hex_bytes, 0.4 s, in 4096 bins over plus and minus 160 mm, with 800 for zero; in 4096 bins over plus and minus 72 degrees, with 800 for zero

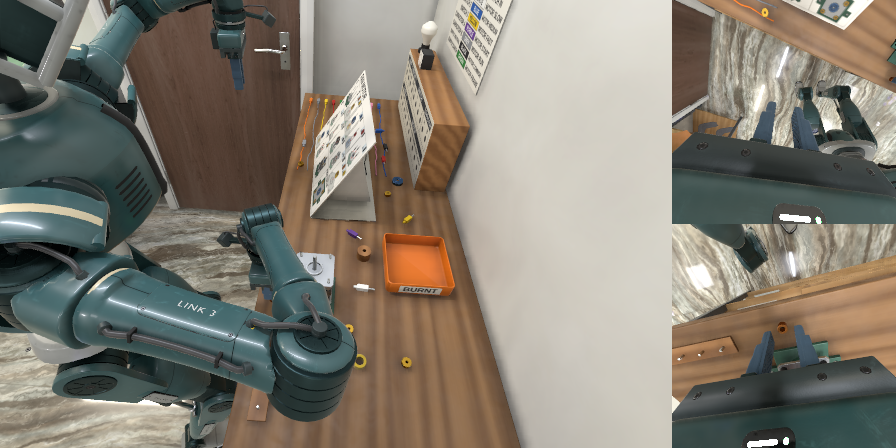R -104 640 409, -1 100 1, 4 -1 100, 30. L -213 362 817, 1 100 0, 11 0 -99, 23. Base. Camera 687, 5 72 69, 100 -7 0

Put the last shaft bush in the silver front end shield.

7F67ED869800800800BAB800800800800800800C95800800800
